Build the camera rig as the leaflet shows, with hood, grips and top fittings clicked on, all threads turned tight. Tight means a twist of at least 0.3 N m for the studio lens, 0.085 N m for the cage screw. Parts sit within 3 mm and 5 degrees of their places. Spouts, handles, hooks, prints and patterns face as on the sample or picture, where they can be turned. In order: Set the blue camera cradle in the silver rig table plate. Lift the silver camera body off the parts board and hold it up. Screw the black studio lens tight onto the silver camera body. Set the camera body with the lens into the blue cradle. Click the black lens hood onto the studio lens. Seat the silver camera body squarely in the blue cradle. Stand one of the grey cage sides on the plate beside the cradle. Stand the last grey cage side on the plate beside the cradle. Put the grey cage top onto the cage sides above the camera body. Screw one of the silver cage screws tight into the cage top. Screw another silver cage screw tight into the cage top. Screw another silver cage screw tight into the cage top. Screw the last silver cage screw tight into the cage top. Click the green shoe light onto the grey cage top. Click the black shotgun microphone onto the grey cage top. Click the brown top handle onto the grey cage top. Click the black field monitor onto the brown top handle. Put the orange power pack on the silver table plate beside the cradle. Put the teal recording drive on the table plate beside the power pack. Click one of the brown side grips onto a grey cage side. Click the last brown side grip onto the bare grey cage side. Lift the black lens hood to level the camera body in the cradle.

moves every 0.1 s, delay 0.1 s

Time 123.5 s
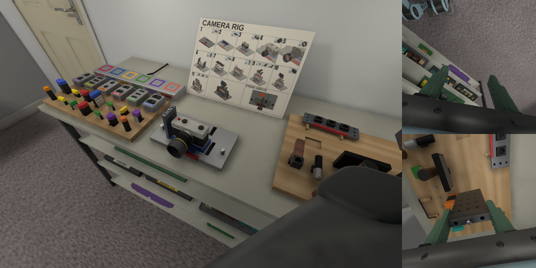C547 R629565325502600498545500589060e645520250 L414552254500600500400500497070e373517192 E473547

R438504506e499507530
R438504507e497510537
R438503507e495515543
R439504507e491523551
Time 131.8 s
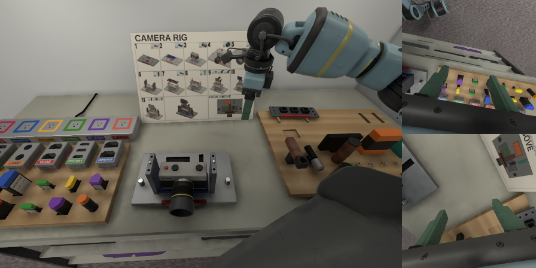C547 R537584356503600499527500596080e604540322 L414553254500600500400500497070e376517189 E473547

B525519466
B519515474
B512509483
B505504492
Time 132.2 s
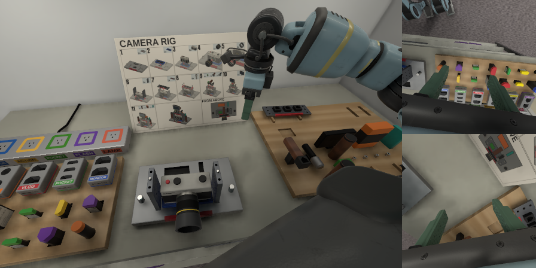C547 R537584356503600499527500596080e604540321 L414553254500600500400500497070e374517191 E473547

hold
hold
hold
hold
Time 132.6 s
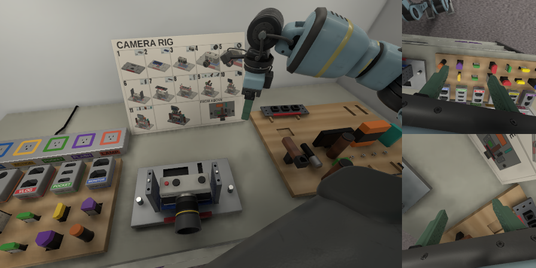C547 R537584356502600499527500596080e603540322 L414552254500600500400500497070e373517193 E473547

hold
hold
R508494504500498500500
R517489510500496500500
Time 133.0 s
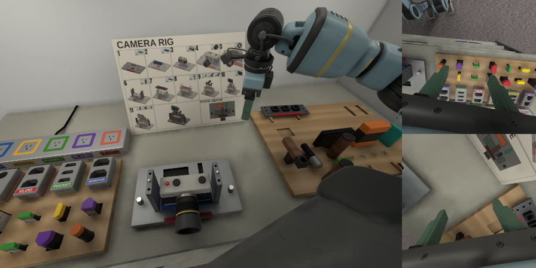C547 R537584356503600499527500596080e604540321 L414552254500600500400500497070e373517192 E473547

R530491518500494501500
R540496525501491501500
R548502530501489501500
R551507531501488500500
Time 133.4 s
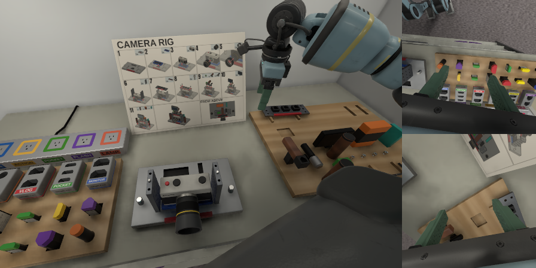C547 R551580365501600500516500599080e609540318 L414552254500600500400500497070e373517192 E473547

R552514532501489500500
R549518530501489501500
R545522528501490501500e506502496
R540524525501491500500
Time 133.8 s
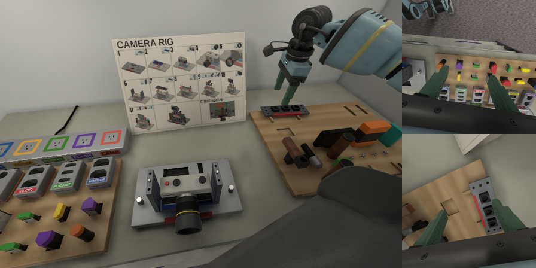C547 R573587379500600499500501600080e615542315 L414552254500600500400500497070e373517192 E473547

R530526519501493500500
R520529512501495500500
R509525506
R503518502
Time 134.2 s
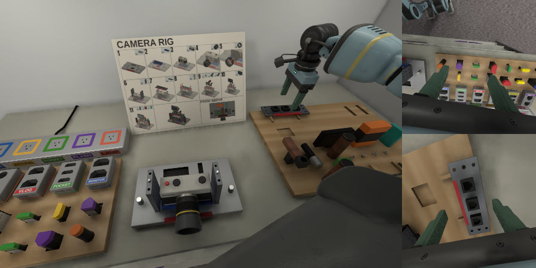C547 R585598386499600500491500600080e615544314 L414552254500600500400500497070e373517192 E473547

R500510501
hold
hold
hold
R502510501499500498500
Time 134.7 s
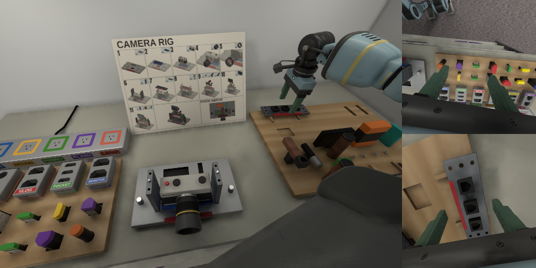C547 R585602386500600500490500600080e615545314 L414552254500600500400500497070e373517192 E473547

R504520502498500497500
R503523502498500498500
R501518501
R500509500
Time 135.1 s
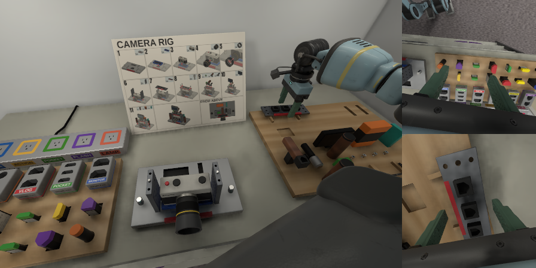C547 R586608387502600498491502600080e613547316 L414552254500600500400500497070e373517192 E473547

R500503500
hold
R500500500500500500460
R500499500500500500460
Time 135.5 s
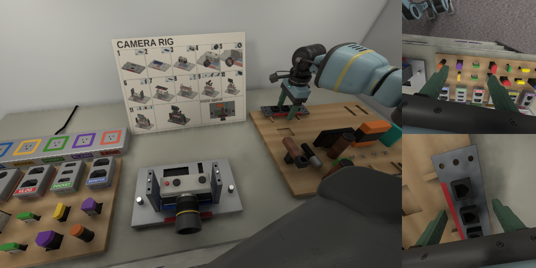C547 R586611387502600498490502600080e613548316 L414552254500600500400500497070e373517192 E473547

R500499500500500500460
R500500500500500500460
R500500500500500500490
R500500500500500500490
R500500500500500500490
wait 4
R500488500
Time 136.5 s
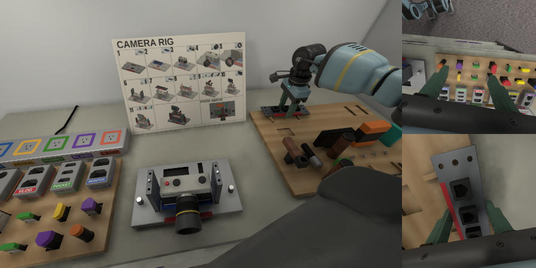C547 R586611387502600498490502600057e613548316 L414552254500600500400500497070e373517192 E473547

R499475499
R495462497
R490455491500499500500
R478456481
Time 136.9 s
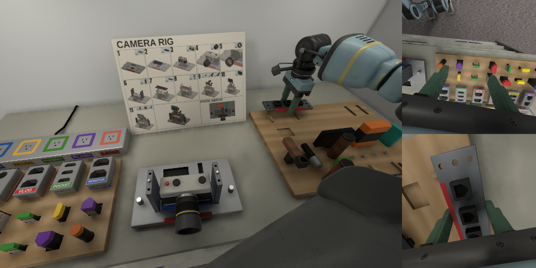C547 R586604386502600498491502600057e613545315 L414552254500600500400500497070e373517192 E473547

R465464472
R457474466e503491498
R454480463499499501500e501492499
R453484461
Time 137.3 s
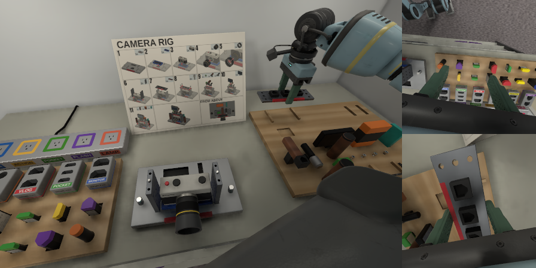C547 R572586376503600499490501599057e616541314 L414552254500600500400500497070e373517192 E473547

R453486461
R452488460
R452489459
R453490459e484495511
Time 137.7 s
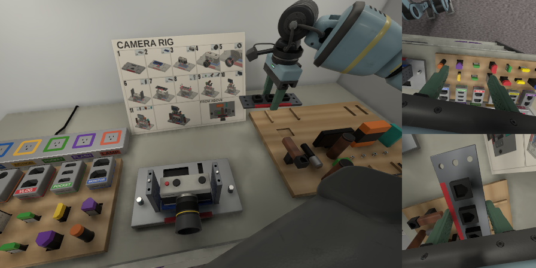C547 R552580359502600499489501599057e613540315 L414553254500600500400500497070e373517192 E473547

R454492459499499501500e479494513
R454494458e476495514
R453495457e470496516
R453497457500499500500e467494516
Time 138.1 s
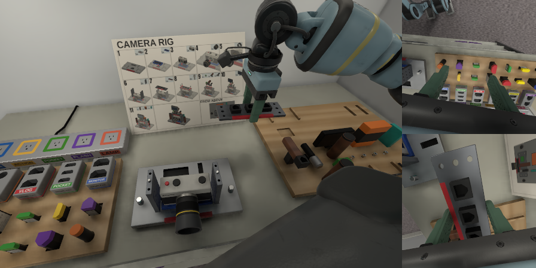C547 R533576341502600499488501599057e605538321 L414552254500600500400500497070e373517192 E473547

R455499456
R456501456499499501500
R457504456499499501500
R459505458
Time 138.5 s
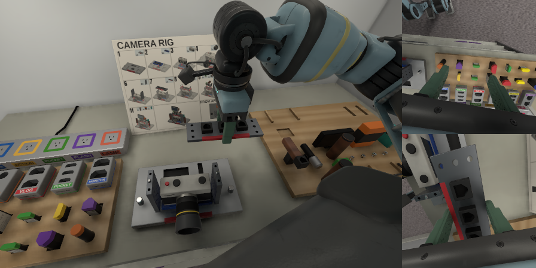C547 R514576323501600500487501599057e589536327 L414553255500600500400500497070e373517193 E473547

R463507461
R469507467500499501500e461498504
R476507474e470498502
R484510483e480501501
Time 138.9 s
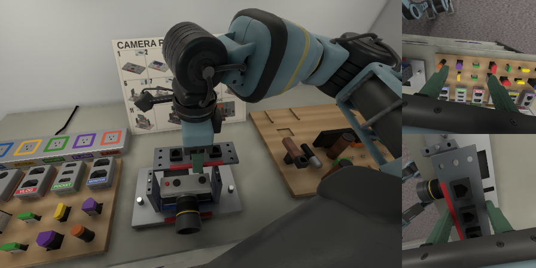C547 R498579306501600500486500599057e570536331 L414553255500600500400500497070e373517192 E473547

R492512491
R497508497
hold
R500500500
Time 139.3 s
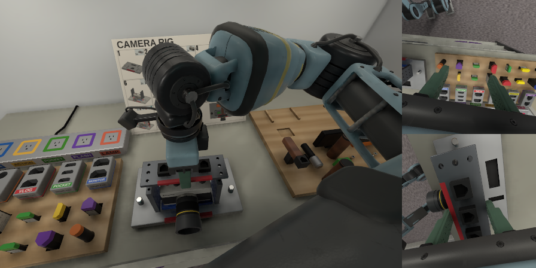C547 R493583301500600500486500599057e564537331 L414552254500600500400500497070e373517192 E473547

hold
hold
R499501498499500498500
R499502497499499497500
R499503497
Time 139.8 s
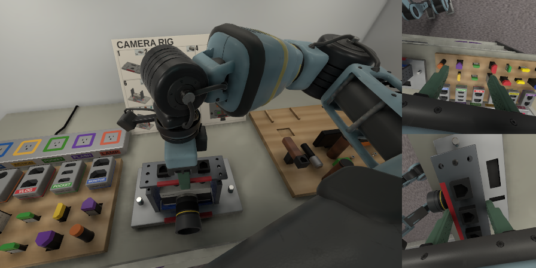C547 R493583301501600500486501599057e563537331 L414552254500600500400500497070e373517192 E473547

R499504499
R500505500
R500505500
R500505500
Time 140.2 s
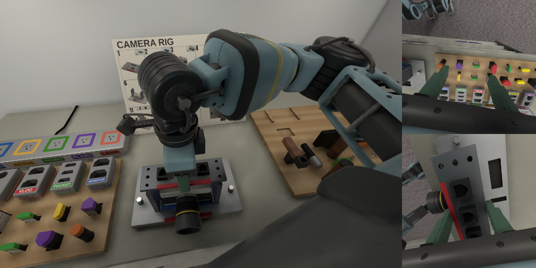C547 R493585300503600499485501599057e562538331 L414552254500600500400500497070e373517192 E473547

R500505500
R500505500
R500504500
R500504500
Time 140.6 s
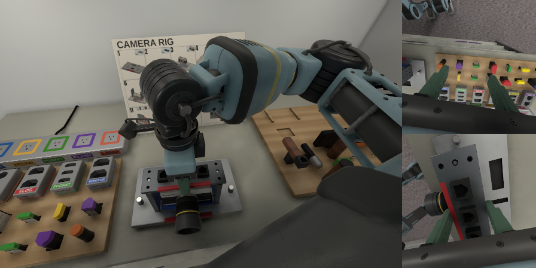C547 R493587300503600499485501599057e562539331 L414552254500600500400500497070e373517192 E473547

R500506500
R500500500500500500500
hold
hold
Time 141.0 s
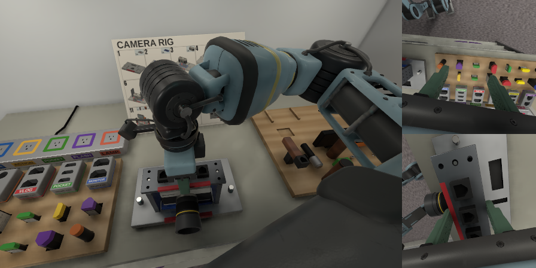C547 R493587300502600500485500599057e562539331 L414552254500600500400500497070e373517192 E473547

hold
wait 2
R500500500499500499525
R501500500
hold
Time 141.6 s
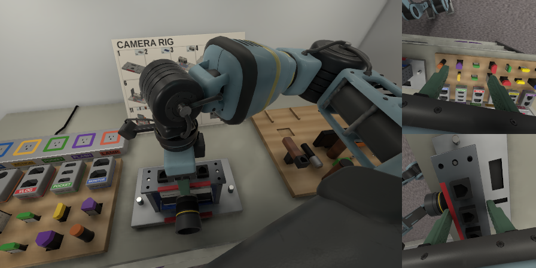C547 R493587300503600500485501599068e562539331 L414552254500600500400500497070e373517192 E473547

hold
hold
R500493500
R500482500
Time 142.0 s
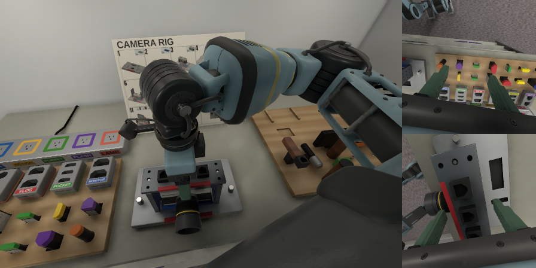C547 R493587300503600499485501599082e562539331 L414552254500600500400500497070e373517192 E473547

R507475502
R519475506500499500500
R534484512500498500500
R548497517500498500500
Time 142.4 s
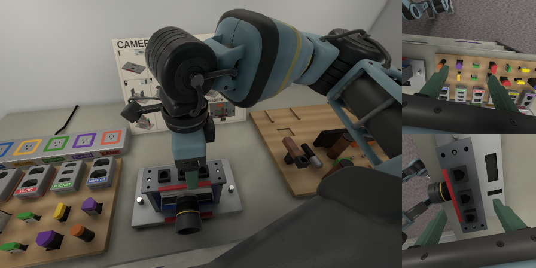C547 R497578301503600500485501599082e566535331 L414552254500600500400500497070e373517192 E473547

R556505520500498500500e565506489
R558507520500497500460e567505482
R558506520500497500460
R558506520501497500460
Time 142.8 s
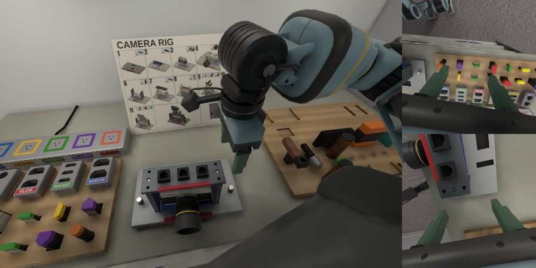C547 R522579310502600499480502598070e592537326 L414553255500600500400500497070e373517192 E473547

R558505519501497499470
R558503518500497499500
R559502517500497499500
R559500517500497499500
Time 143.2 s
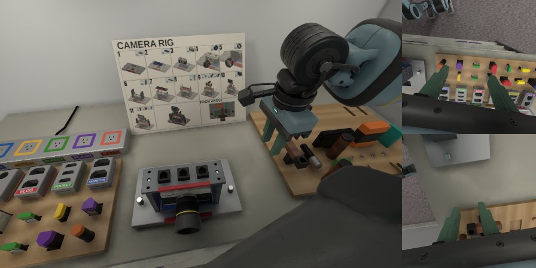C547 R547581318502600499476502597032e618540312 L414553255500600500400500497070e373517192 E473547

R559499516500496500500
R559498515500496500500
R560496513501496499500e528501455
R560494512501496499500e521503459
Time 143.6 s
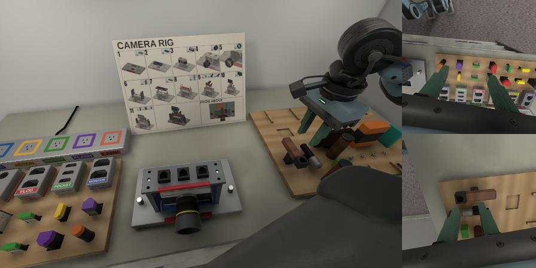C547 R572581325502600498471502596032e636540291 L414553255500600500400500497070e373517192 E473547

R560492511500496500500e517503461
R559490509500496500500e513501465
R560488507500495499500e510500469
R560486505500495499500e507495473
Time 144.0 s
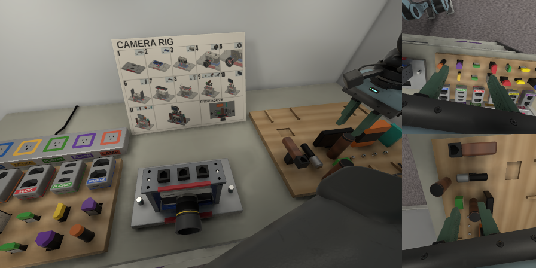C547 R598577329502600498465502594032e644540274 L414552254500600500400500497070e373517192 E473547

R553499504500496499500e506488473
R545522503500496499500e504487476
R531540503500497499500e503493481
R517548502e501499491
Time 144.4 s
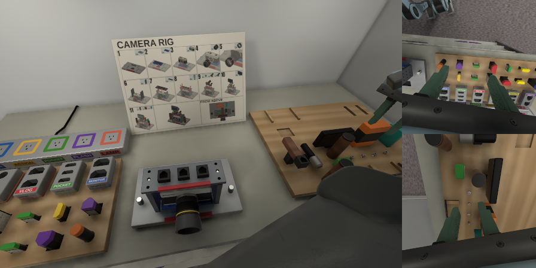C547 R618578331502600497460503592032e647537262 L414552254500600500400500497070e373517192 E473547

R506546501e501501495
R502540500e500501500
R501531500e500501501
R500523500
